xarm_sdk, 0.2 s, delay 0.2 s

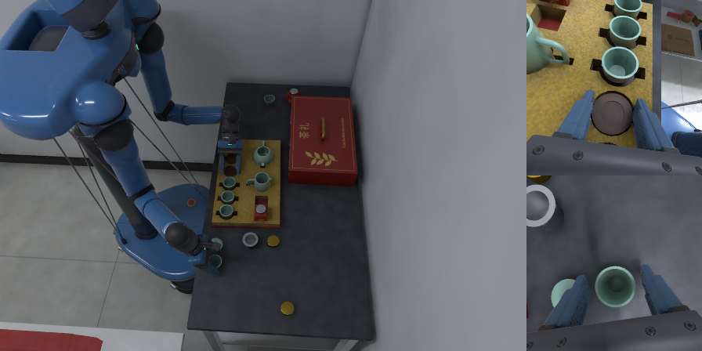R 352 -407 37, 42 1 -91, 3 -100 0, 68. L 362 -24 41, 2 -71 -71, -100 -3 0, 53. Base. Camera 557 -911 1313, -4 56 -82, 100 6 -1
right.set_servo_cartesian([351.7, -406.7, 36.9, 180.0, -25.1, 1.5])
right.set_gripper_position(619)
left.set_servo_cartesian([362.4, -23.9, 41.1, -179.9, -44.9, -88.5])
left.set_gripper_position(477)
base.move(0.0, 0.0, 0.0)

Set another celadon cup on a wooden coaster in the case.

right.set_servo_cartesian([351.7, -406.7, 37.3, 179.9, -25.1, 1.4])
right.set_gripper_position(82)
left.set_servo_cartesian([362.2, -24.0, 40.9, -180.0, -44.9, -88.5])
left.set_gripper_position(612)
base.move(0.0, 0.1, 0.0)
